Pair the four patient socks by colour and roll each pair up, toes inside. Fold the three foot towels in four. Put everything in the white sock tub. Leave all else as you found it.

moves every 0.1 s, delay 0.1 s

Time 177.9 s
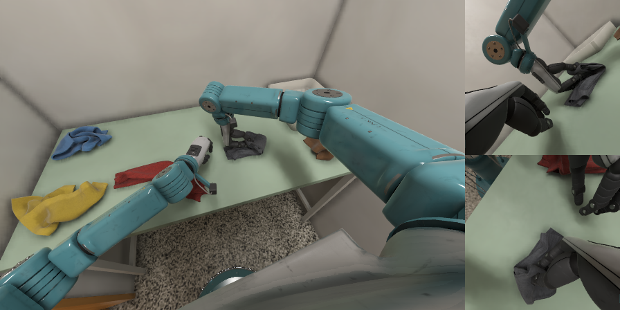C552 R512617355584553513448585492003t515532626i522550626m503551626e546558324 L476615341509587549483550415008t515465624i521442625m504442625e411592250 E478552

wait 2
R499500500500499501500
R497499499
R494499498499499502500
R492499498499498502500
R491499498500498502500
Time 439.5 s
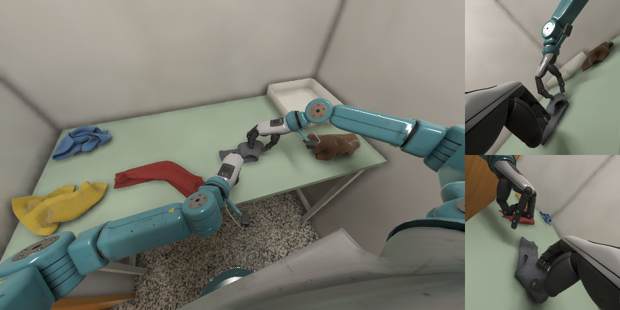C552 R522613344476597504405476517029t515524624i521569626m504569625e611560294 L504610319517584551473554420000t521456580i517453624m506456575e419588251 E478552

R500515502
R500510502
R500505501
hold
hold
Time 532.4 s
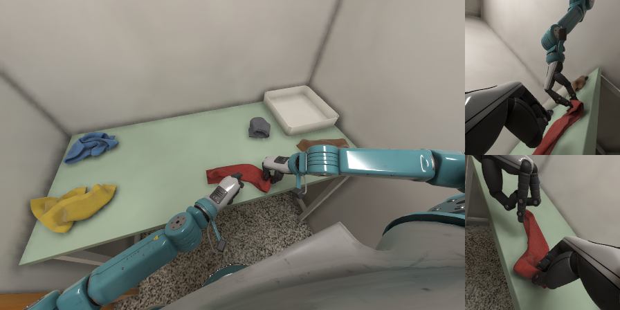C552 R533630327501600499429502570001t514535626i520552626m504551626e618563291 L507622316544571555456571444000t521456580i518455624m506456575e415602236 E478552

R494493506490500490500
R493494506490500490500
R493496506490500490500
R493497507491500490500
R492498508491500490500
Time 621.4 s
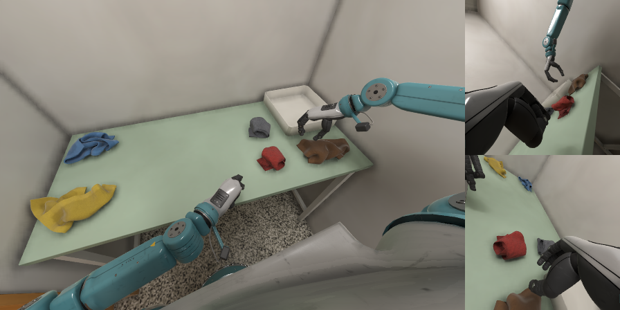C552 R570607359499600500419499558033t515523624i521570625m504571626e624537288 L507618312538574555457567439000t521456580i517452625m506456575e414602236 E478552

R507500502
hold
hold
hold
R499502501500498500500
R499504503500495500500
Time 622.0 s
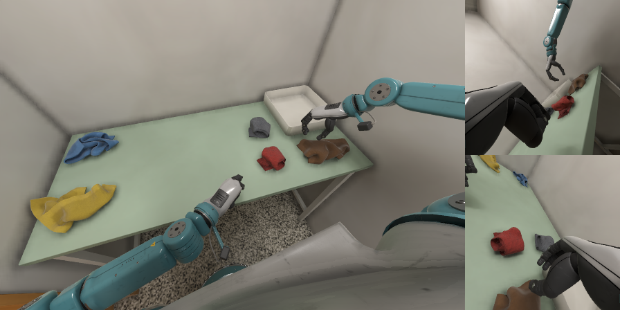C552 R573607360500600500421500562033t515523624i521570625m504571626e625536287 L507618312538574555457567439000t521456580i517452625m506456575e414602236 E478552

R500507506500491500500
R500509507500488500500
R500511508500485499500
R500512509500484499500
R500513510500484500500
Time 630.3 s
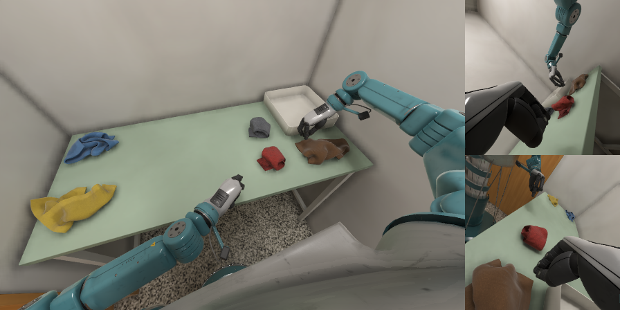C552 R574619369500600500401500488000t513546622i521549625m504549625e607559307 L507618312538574555457567439000t521456580i517452625m506456575e414602236 E478552

Rt501496500
Ri500501500m500501500
R501501500t501496501i501502501m499503501
R502501500t501489502i502510502m499510502
R503503501t501482501i501519502m500517501
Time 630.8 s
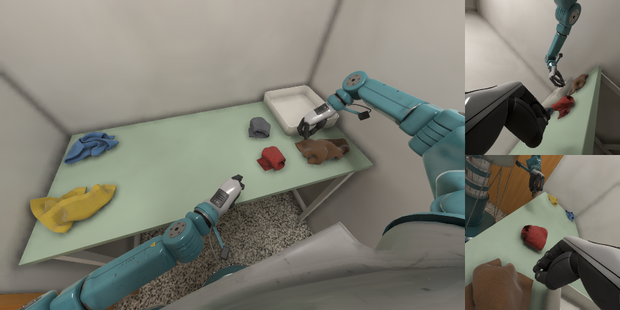C552 R574619369500600500401500488000t513541622i523552626m503552626e606559307 L507618312538574555457567439000t521456580i517452625m506456575e414602236 E478552

R504504502t500483501i500520501m500516500
R505506503499501500500t500489500i499513499m501511499
R506506503i499504498
R505507503500500500500i499500499
R503507502t501500501
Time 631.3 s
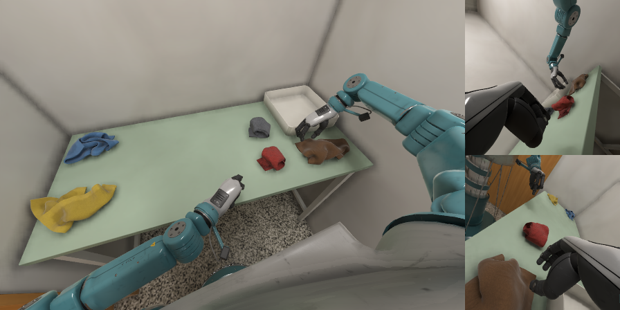C552 R577621370500600499401500488033t514523624i522571626m503570625e605560308 L507618312538574555457567439000t521456580i517452625m506456575e414602236 E478552

R501508501
R501508501t501501501i499499500m501499500
R501508501i499499499
R501509500
R501509500
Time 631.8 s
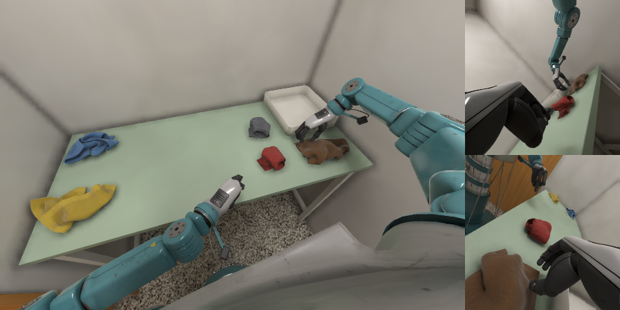C552 R577626371500600500401500488031t515523625i521570625m504570625e603562309 L507618312538574555457567439000t521456580i517452625m506456575e414602236 E478552

R501509500
R500509501
R500510500
R500510500
R501509500
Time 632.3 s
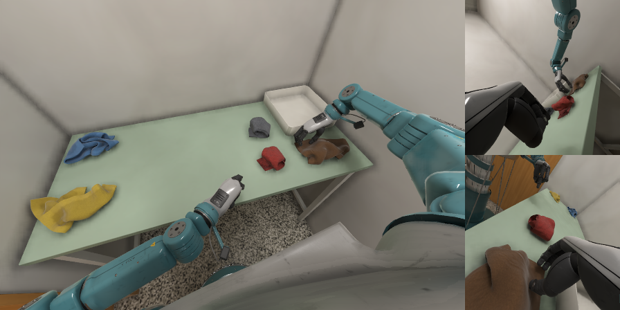C552 R577631371500600500401500488031t515523625i521570625m504570625e600564310 L507618312538574555457567439000t521456580i517452625m506456575e414602236 E478552

R501507501
R500505501
R499504500
hold
R500502500t500501499
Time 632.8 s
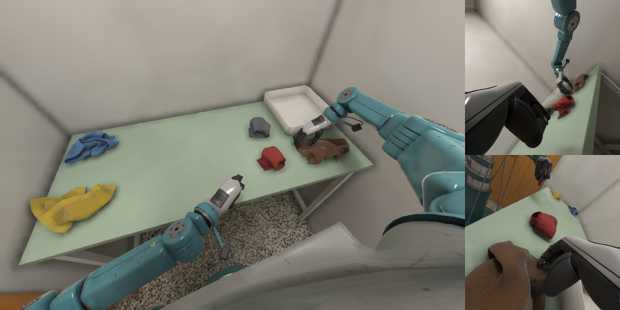C552 R578633371500600500401500488031t515523625i521570625m504570625e599565311 L507618312538574555457567439000t521456580i517452625m506456575e414602236 E478552

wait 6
R500502500
Rt500505499i500497499m500498499
Rt500509499i500494499m500496499
R499502499t501511498i500493499m500496499
R499502499m500497499
R500502500t500503500i500498500m500498500
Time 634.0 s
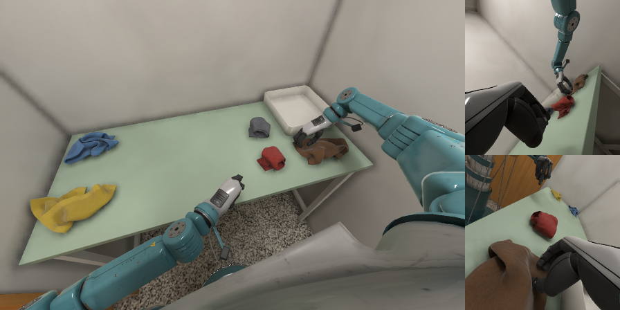C552 R578634371500600500401500488020t515530623i521564624m504566625e599565311 L507618312538574555457567439000t521456580i517452625m506456575e414602236 E478552

R500502500t500499501i500501501
Rt499497502i500502501
Rt499497501m500499500
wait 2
Rt500501500i500497500m500498500
Rt500508498i500493498m500496499
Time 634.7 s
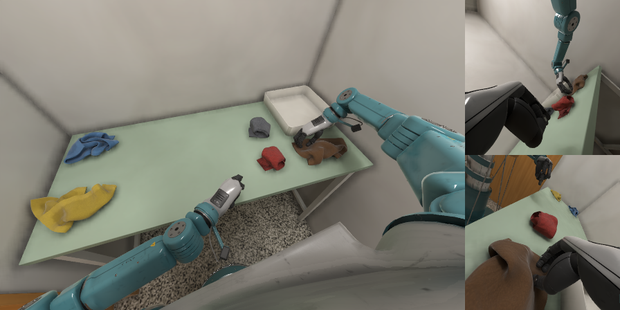C552 R578634371500600500401500488016t516533623i521564625m504564624e598566311 L507618312538574555457567439000t521456580i517452625m506456575e414602236 E478552

Rt501514496i499489497m500494499
Rt501514496i499491497m500494499
Ri500494498m500496499
R500502500t501509497i500493498m500497499
Rt501509497m500497499
Rt501510497i500492498m500496499
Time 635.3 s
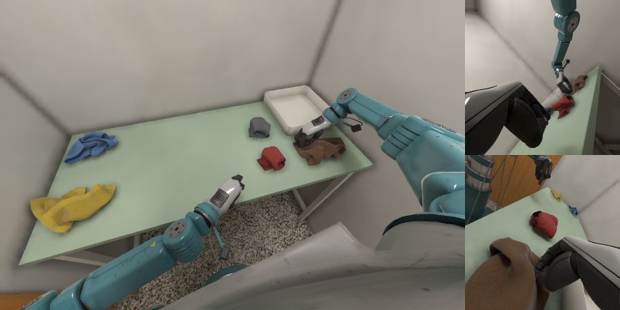C552 R578634371500600500401500488001t516541622i521556624m504557623e598566311 L507618312538574555457567439000t521456580i517452625m506456575e414602236 E478552

hold
R500503500t501511496i499491497m500496499
Rt501512496i499491497m500495499
R500502499
Ri500491497
Rt501513495i500490496m500495498
hold
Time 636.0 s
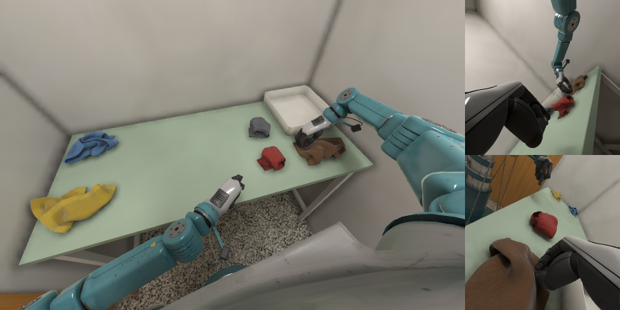C552 R577634371500600500401500488000t516541623i521556624m504555624e598566311 L507618312538574555457567439000t521456580i517452625m506456575e414602236 E478552

hold
R501498500
R501495499
R502490498
R502484498
R502479498
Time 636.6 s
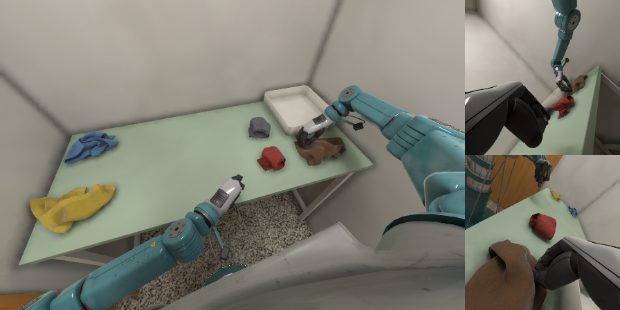C552 R578631371500600500401500488000t517541623i522555624m504555624e600565310 L507618312538574555457567439000t521456580i517452625m506456575e414602236 E478552

R501478498
R502477497
R502477497
R502477497
R502477497500501501500t500513495
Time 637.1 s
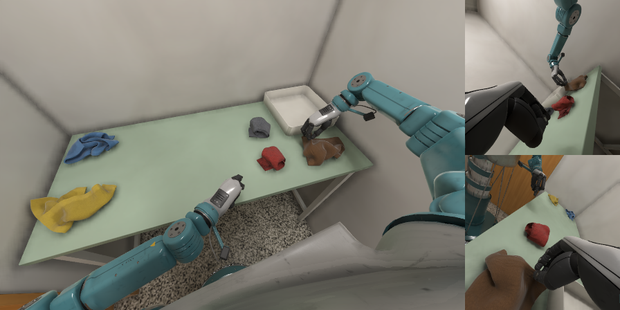C552 R579619369500600500401500488000t517541623i522555624m504555624e606560307 L507618312538574555457567439000t521456580i517452625m506456575e414602236 E478552

R502477497
R503477497499502500500
R503477497500503500500m501495498
R502478497500503500500
R502479497500502500500
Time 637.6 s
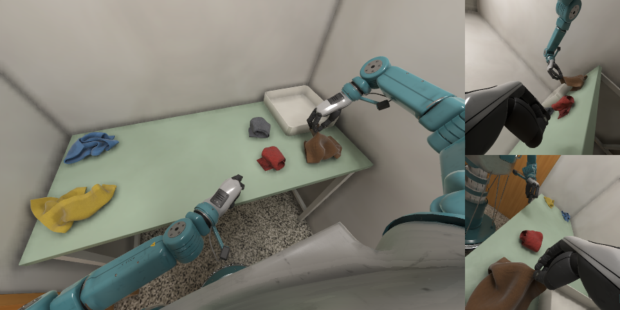C552 R580607368500600500400500492000t517541623i522555624m504555624e611554304 L507618312539574555457567439000t521456580i517452625m506456575e414602236 E478552

R502481498500502501500i499490496
R501486498500502501500
R501491498t500514494
R501495499499501500500
hold
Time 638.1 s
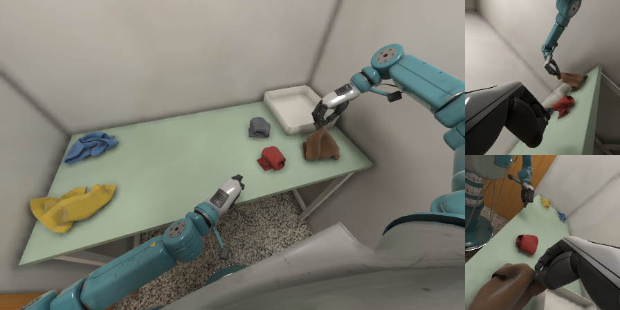C552 R581599366499600500400499495000t517541623i522555624m504555624e614551302 L507618312538574555457567439000t521456580i517452625m506456575e414602236 E478552

R500500500500500500500
hold
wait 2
R500496500500501501500
R500491500500503503500
R501484500500505506500
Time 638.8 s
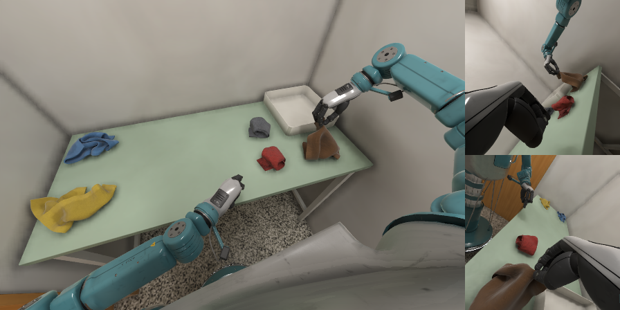C552 R581598366499600500400499495000t517541623i522555624m504555624e614550302 L507618312538574555457567439000t521456580i517452625m506456575e414602236 E478552

R501479500500506509500
R500474500501507511500
R500471499501508511500
R500470499501508511500
R500471499501508512500
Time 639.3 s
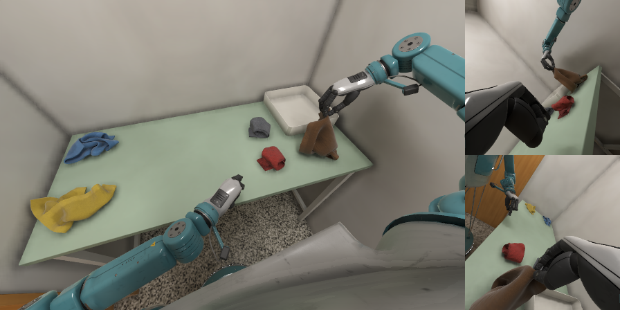C552 R581587366484599502402483507000t517541623i522555624m504555624e618546298 L507618312539574555457567439000t521456580i517452625m506456575e414602236 E478552

R499471499501508512500
R499470499502508511500
R499470499503508511500
R499470499503508511500
R498470499503507511500
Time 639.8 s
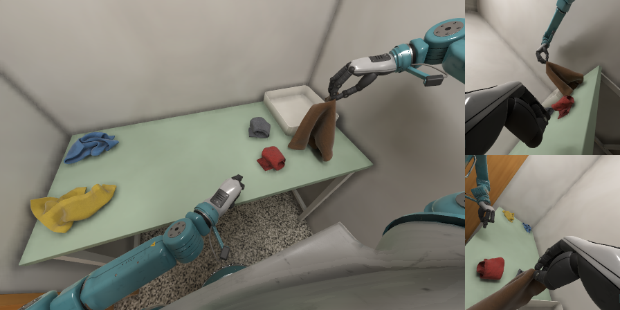C552 R580571366464593508409463520000t517542622i522555624m504554624e623538290 L507618312539574555457567439000t521456580i517452625m506456575e414602236 E478552

R497470499503507511500
R496470500503508511500e506487484
R495470500503508511500e506494484
R494470500504507511500e506502485
R494471499504507511500t501513495e506506485
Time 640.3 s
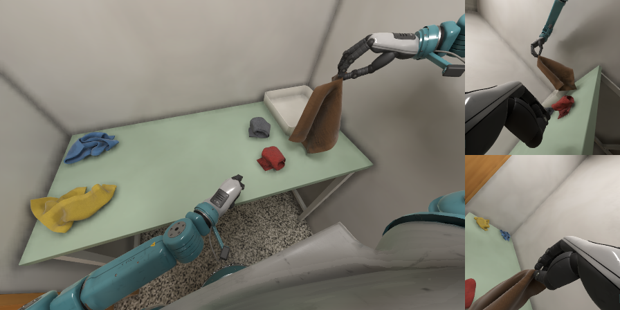C552 R577554366449584519422445529000t517542622i522555624m504554624e626530283 L507618312539574555457567439000t521456580i517452625m506456575e414602236 E478552

R494473499504507510500e505507489
R494474500504506509500e504507490
R495479500504505507500e503506493
R497485500503503505500e502505495
R499492500501502503500
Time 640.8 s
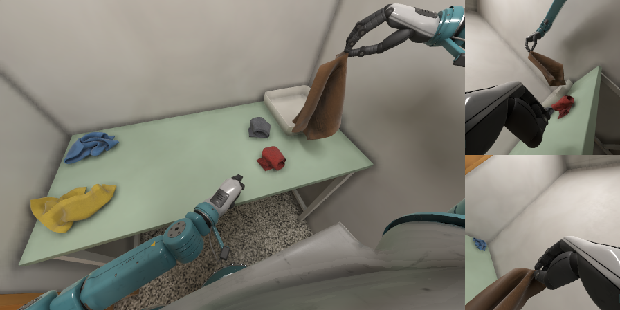C552 R574540366439573532435431533000t517542622i522555624m504554624e628533277 L507618312538574555457567439000t521456580i517452625m506456575e414602236 E478552

hold
hold
hold
hold
hold
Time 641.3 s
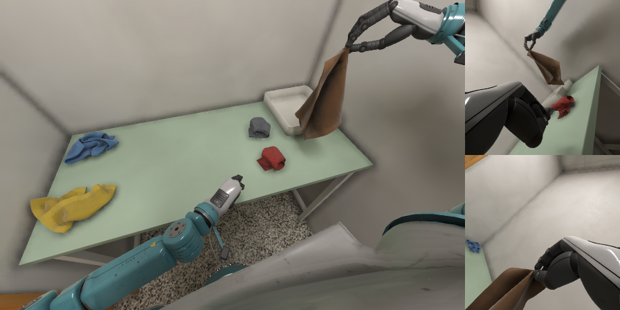C552 R573538366438571533438429534000t516542622i522555624m504554624e629534276 L507618312538574555457567439000t521456580i517452625m506456575e414602236 E478552

hold
hold
hold
hold
hold
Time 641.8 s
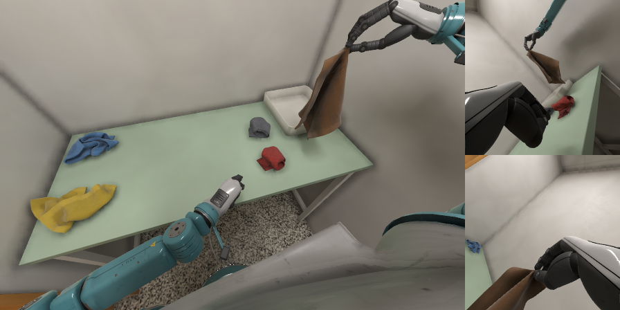C552 R573538366438571533438429533000t516542622i522555624m504554624e629534276 L507618312538574555457567439000t521456580i517452625m506456575e414602236 E478552

hold
hold
hold
hold
hold
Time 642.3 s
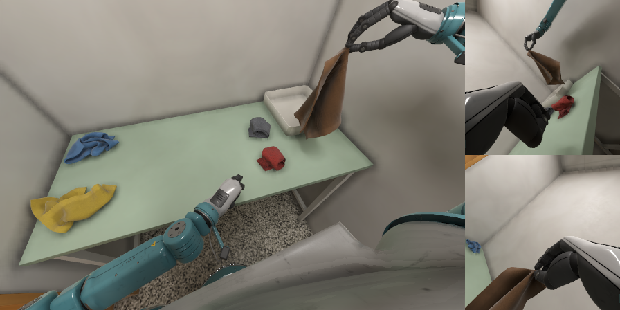C552 R573538366438571533438429533000t516542622i522555624m504554624e629534276 L507618312538574555457567439000t521456580i517452625m506456575e414602236 E478552

hold
hold
hold
hold
hold
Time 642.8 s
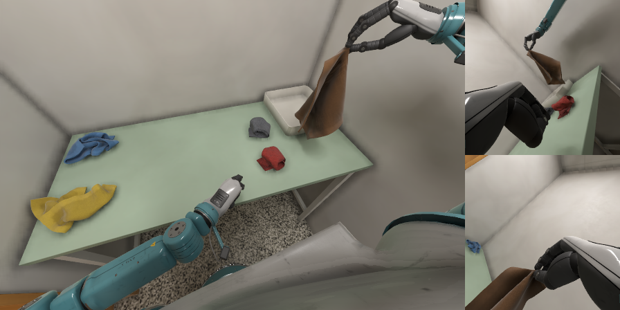C552 R573538366438571533438429533000t516542622i522555624m504554624e629534276 L507618312538574555457567439000t521456580i517452625m506456575e414602236 E478552

hold
hold
hold
hold
hold
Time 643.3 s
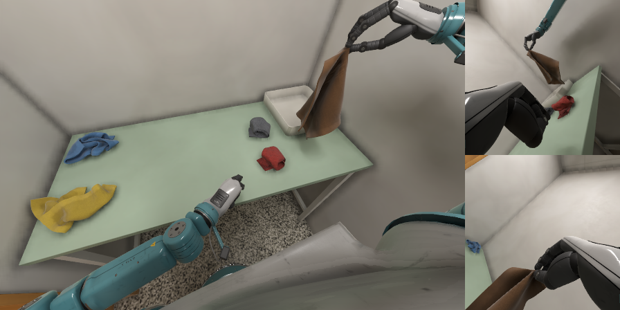C552 R573538366438571533438429533000t516542622i522555624m504554624e629534276 L507618312538574555457567439000t521456580i517452625m506456575e414602236 E478552

hold
hold
hold
hold
hold
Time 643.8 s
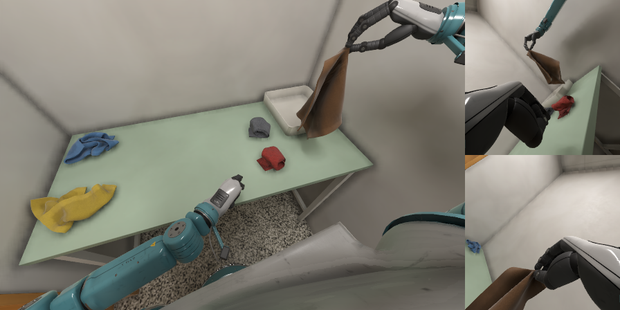C552 R573538366438571533438429533000t516542622i522555624m504554624e629534276 L507618312538574555457567439000t521456580i517452625m506456575e414602236 E478552

hold
hold
hold
hold
hold
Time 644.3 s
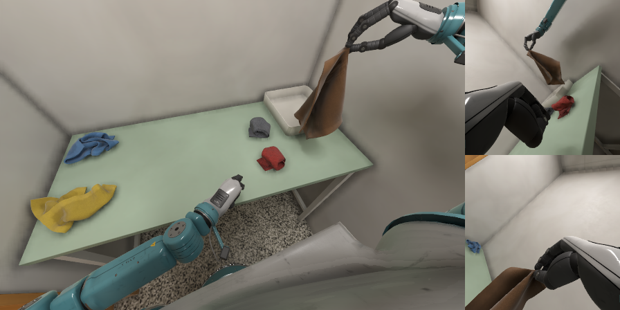C552 R573538366438571533438429533000t516542622i522555624m504554624e629534276 L507618312538574555457567439000t521456580i517452625m506456575e414602236 E478552

Lt500500501i500498501
Lt499501513i499487503m500500508
Lt497515535i500468504m499490529
Lt495542542i501457502m498463546
Lt495552528i503459499m498441539
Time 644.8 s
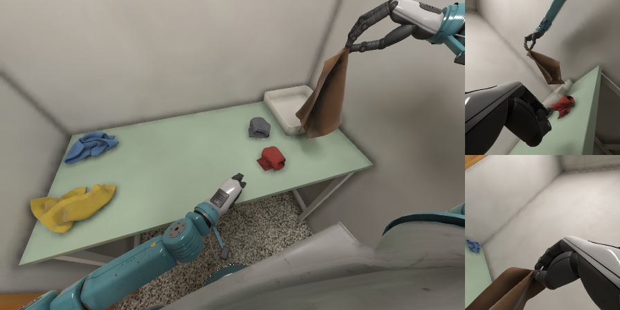C552 R573538366438571533438429533000t516542622i522555624m504554624e629534276 L507618312538574555457567439004t519462606i517433629m505453596e414602236 E478552

Lt497539509i504474497m499449519
Lt499519498i503484496m500475502
Lt500508498m500490499
hold
hold
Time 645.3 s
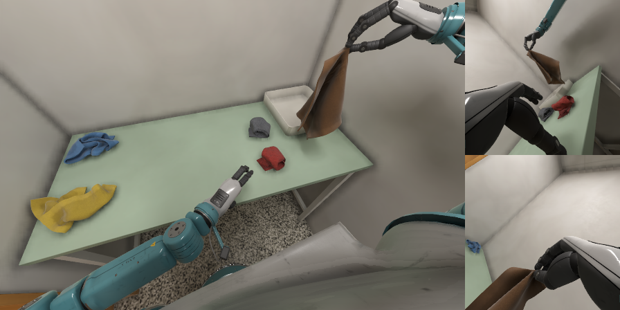C552 R573538366438571533438429533000t516542622i522555624m504554624e629534276 L507618312538574555457567439096t515511623i521395624m504395625e414602236 E478552

R495499499 L496498500
R489497498501501500500 L490496499501500499500
R482495497501503501500 L483494499
R477494495501504501500 L478492499501499499500
R472493494501504501500 L475490499502500498500
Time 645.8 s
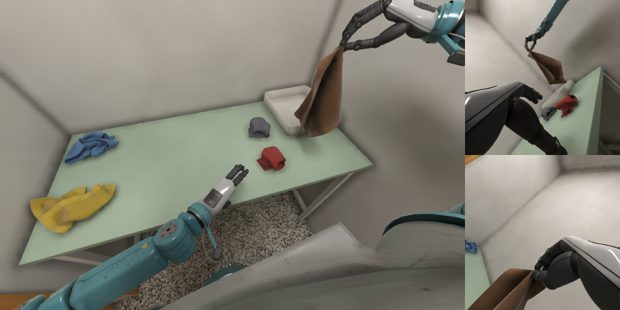C552 R568537365438570536439428534000t516542622i522555624m504554624e629534275 L502616312539573556458568440096t515512623i521395624m504394625e411601234 E478552

R469493494501504502500e500501500 L473489499503500498500
R468493495501504502500e500503501 L472489499503500498500
R468493495501504502500 L473489499
R468495494501504501500 L473489499502500499500
R468496495501504501500 L473489499502500499500
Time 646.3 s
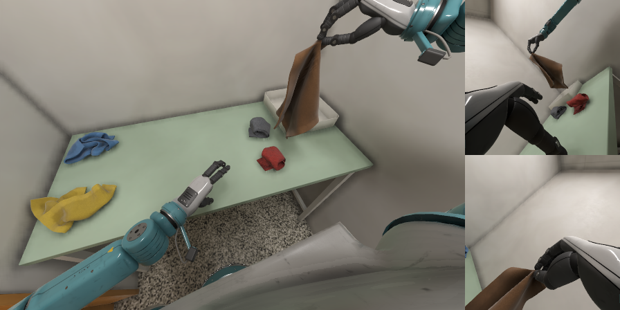C552 R552533363439568541444426538000t516542622i522555624m504554624e629534275 L488610311541570558460571443096t515512623i521395624m504394625e400596228 E478552

R468497495501504501500 L474490499502500498500
R469498495500503501500 L476490499502500498500
R471499495500503500500 L478492499502500499500
R473500496500503500500 L480493500502500499500
R474500496 L481493500
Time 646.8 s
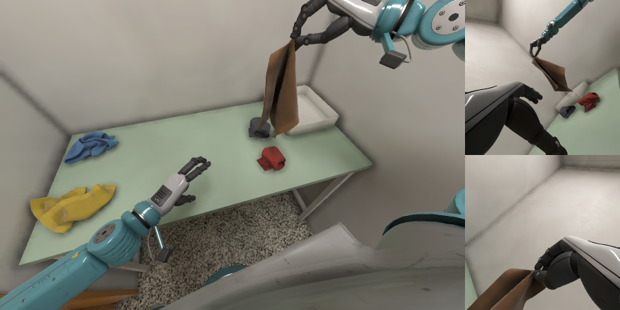C552 R536533361442567546446426541000t516542622i522555624m504554624e627531279 L475605311543567561462575446096t515512623i521395624m504394625e391590221 E478552

R474500496500502501500 L482493499501500499500
R474501496500503500500 L482492499502500499500
R472501496500503500500 L480492500502500498500
R470501496500504501500 L478492500502500498500
R468501497500504501500 L477491500
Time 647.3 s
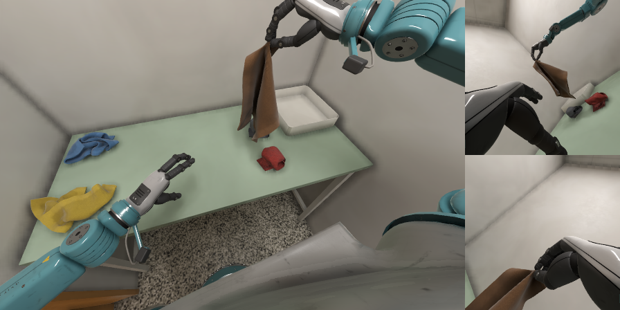C552 R521533358444567548448426543000t516542622i522555624m504554624e623535289 L465601311545564563464577448096t515512623i521395624m504394625e387586215 E478552

R468501496501504500500 L478491499502501499500
R468502496501503500500 L479491500502501499500
R467503496500503500500 L479492500502501499500
R467504496500503500500 L479492500501501499500
R467506496500503500500 L479493499501501499500
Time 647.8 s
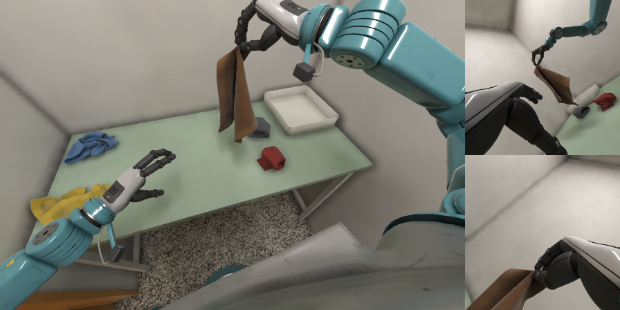C552 R505534357446567552452425546000t516543622i522555624m504554624e610548307 L454596310547561564464579451096t515512623i521395624m504394625e383582209 E478552

R468506496500503500500 L480492499502501498500
R468506496500503500500 L481492499502501499500
R469506496500503500500 L482493500502501499500
R472507496500503500500 L484495500501501499500
R479506497 L488496500
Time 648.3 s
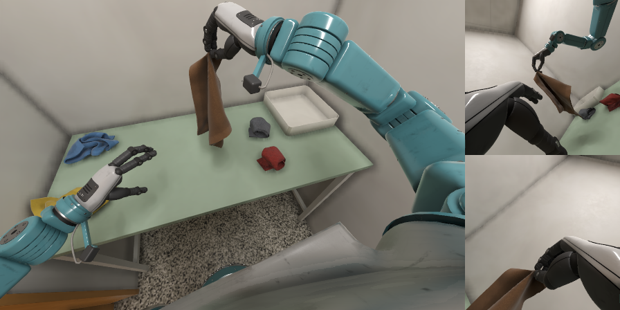C552 R488537355449567554455425549000t516543622i522555624m504554624e591557319 L444592310549558565465581454096t515512623i521395624m504394625e381578205 E478552

R486504498 L492496500501501500500e500500497
R492502499 L496498500
hold
hold
hold
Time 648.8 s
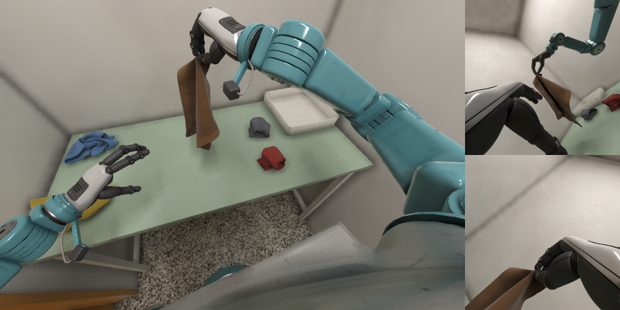C552 R483539354450567555455425549000t516543622i522555624m504554624e582560322 L441591310550557565465582455096t515512623i521395624m504394625e381577204 E478552

hold
hold
hold
R500500500500501500500
hold
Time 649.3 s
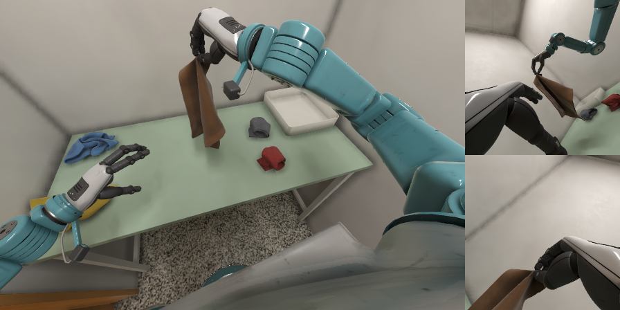C552 R483539354450567555455425549000t516543622i522555624m504554624e582560322 L441591310550557565465582455096t515512623i521395624m504394625e381578204 E478552

hold
hold
hold
hold
hold
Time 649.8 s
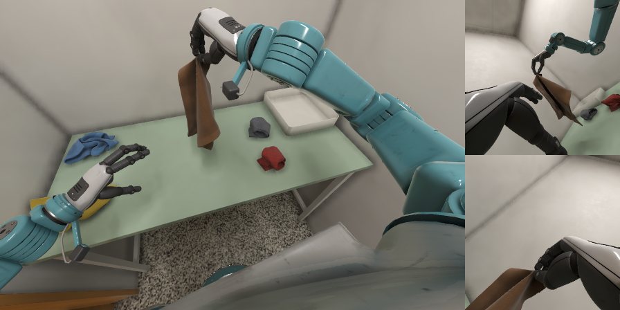C552 R483539354450567555455425550000t516543622i522555624m504554624e582560322 L441591310550557565465582455096t515512623i521395624m504394625e381578204 E478552

hold
hold
hold
hold
hold
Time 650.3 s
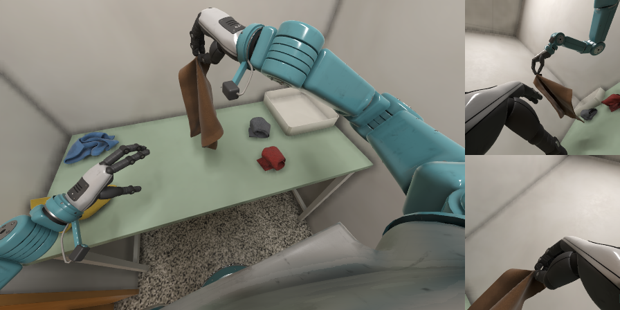C552 R483539354450567555455425550000t516543622i522555624m504554624e582560322 L441591310550557565465582455096t515512623i521395624m504394625e381578204 E478552

hold
hold
hold
hold
hold
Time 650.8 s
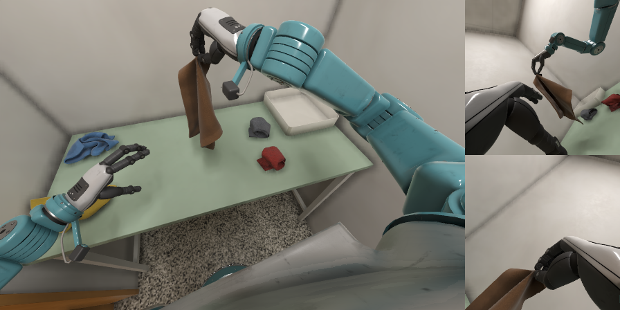C552 R483539354450567555455425550000t516543622i522555624m504554624e582560322 L441591310550557565465582455096t515512623i521395624m504394625e381578204 E478552

hold
hold
hold
hold
hold
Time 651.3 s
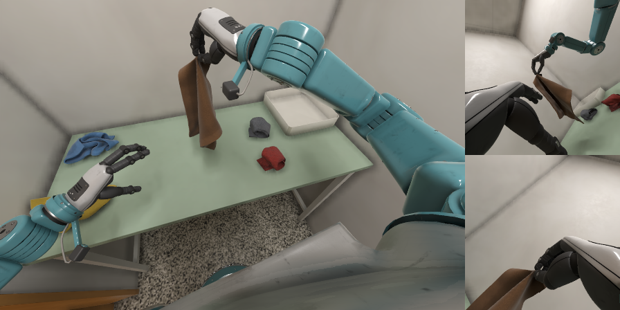C552 R483539354450567555455425550000t516543622i522555624m504554624e582560322 L441591310550557565465582455096t515512623i521395624m504394625e381578204 E478552

hold
hold
L501500503498499498500t500495501i500509501m500506500
L502500506496499496500t500490501i500515501m500512500
L502500509493499493500t500488501i500514500m500512500
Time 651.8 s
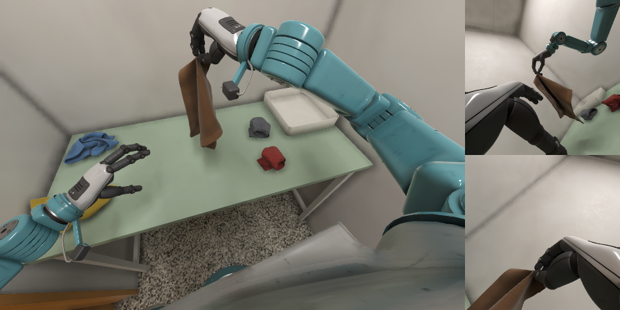C552 R483539354450567555455425550000t516543622i522555624m504554624e582560322 L441591311551558564466582453095t516509624i521401625m504397625e381578204 E478552

L503500512491498491500t500487500i500511500m500512500
L503500514490498490500t499488500i500512500m500512500
L504500515489498489500t499488500i500506500m500512500
L504500516488498489500t500495500i500505500m500505500
L504500516488497489500t500496500m500505500
